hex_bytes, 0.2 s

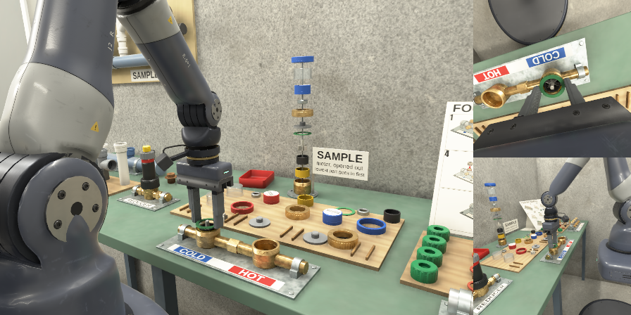R -73 279 649, 0 100 -1, -81 1 59, 49. Base. Camera 340, -1 23 97, 100 4 0

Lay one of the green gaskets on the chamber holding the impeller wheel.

80D80082D800800800974800800800
